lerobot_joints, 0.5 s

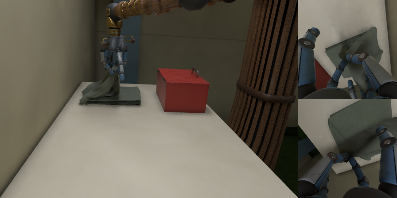R joints 29 79 -99 79 81 -79 31, 775 -126 171, 0 0 -100, 94 35 0, 2, tips 0 -6 177, 116 0 177, 3 16 178, -116 0 177. L joints 27 77 -95 78 78 -82 -106, 773 100 170, 0 0 -100, 93 36 0, 1, tips 0 7 176, 115 0 177, -3 -13 176, -116 0 177. Torso joints 452. Base. Camera 734 1246 418, -12 -94 -32, -99 11 7
{"right_j1.pos": 29.0, "right_j2.pos": 79.2, "right_j3.pos": -98.8, "right_j4.pos": 78.8, "right_j5.pos": 80.8, "right_j6.pos": -79.0, "right_j7.pos": 31.0, "right_grip.pos": 1, "right_thumb_x.pos": 0.0, "right_thumb_y.pos": -6.4, "right_thumb_z.pos": 177.2, "right_index_x.pos": 116.3, "right_index_y.pos": 0.2, "right_index_z.pos": 176.8, "right_middle_x.pos": 3.1, "right_middle_y.pos": 15.6, "right_middle_z.pos": 177.6, "right_ring_x.pos": -115.5, "right_ring_y.pos": 0.1, "right_ring_z.pos": 177.3, "left_j1.pos": 26.8, "left_j2.pos": 76.6, "left_j3.pos": -95.4, "left_j4.pos": 78.0, "left_j5.pos": 77.7, "left_j6.pos": -81.9, "left_j7.pos": -106.5, "left_grip.pos": 0, "left_thumb_x.pos": 0.0, "left_thumb_y.pos": 7.1, "left_thumb_z.pos": 176.0, "left_index_x.pos": 114.8, "left_index_y.pos": 0.0, "left_index_z.pos": 177.3, "left_middle_x.pos": -2.9, "left_middle_y.pos": -13.5, "left_middle_z.pos": 176.4, "left_ring_x.pos": -115.5, "left_ring_y.pos": 0.0, "left_ring_z.pos": 177.1, "t1.pos": 452.2, "forward.pos": 0.0, "left.pos": 0.0, "turn_left.pos": 0.0}

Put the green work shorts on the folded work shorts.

{"right_j1.pos": 31.0, "right_j2.pos": 77.6, "right_j3.pos": -100.2, "right_j4.pos": 83.1, "right_j5.pos": 78.5, "right_j6.pos": -78.3, "right_j7.pos": 33.8, "right_grip.pos": 0, "right_thumb_x.pos": 0.0, "right_thumb_y.pos": 11.8, "right_thumb_z.pos": 164.4, "right_index_x.pos": 115.9, "right_index_y.pos": 0.2, "right_index_z.pos": 176.9, "right_middle_x.pos": 0.1, "right_middle_y.pos": -13.1, "right_middle_z.pos": 158.2, "right_ring_x.pos": -115.9, "right_ring_y.pos": 0.1, "right_ring_z.pos": 176.8, "left_j1.pos": 28.9, "left_j2.pos": 74.9, "left_j3.pos": -96.9, "left_j4.pos": 82.6, "left_j5.pos": 75.5, "left_j6.pos": -81.4, "left_j7.pos": -103.5, "left_grip.pos": 0, "left_thumb_x.pos": 0.0, "left_thumb_y.pos": -9.3, "left_thumb_z.pos": 164.8, "left_index_x.pos": 114.9, "left_index_y.pos": 0.0, "left_index_z.pos": 177.2, "left_middle_x.pos": -0.3, "left_middle_y.pos": 11.3, "left_middle_z.pos": 159.7, "left_ring_x.pos": -115.8, "left_ring_y.pos": 0.0, "left_ring_z.pos": 176.8, "t1.pos": 452.3, "forward.pos": -0.1, "left.pos": -0.1, "turn_left.pos": 0.0}
